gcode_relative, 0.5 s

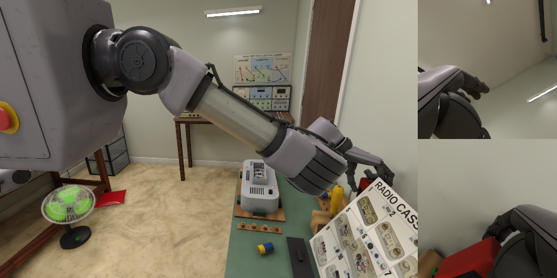R 297 -768 203, -31 -18 -93, -5 -98 21, 59, tips 15 10 124, 24 84 125, 5 84 125, -11 40 67, -27 37 60. L 311 270 381, 98 -14 -16, -17 -4 -98, 96, tips 15 12 123, 26 -105 124, 5 -106 125, -16 -106 122, -40 -102 103. Base. Camera -322 -375 590, 92 15 -35, 15 -99 -4

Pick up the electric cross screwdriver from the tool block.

T1 G91 G1 X-0.1 Y0.0 Z-0.5 A0.0 B0.0 C0.0 S43.4
T1 M100 (thumb) -0.2 7.7 0.0
T1 M100 (index) -0.3 -9.1 0.0
T1 M100 (middle) 0.0 -8.7 0.1
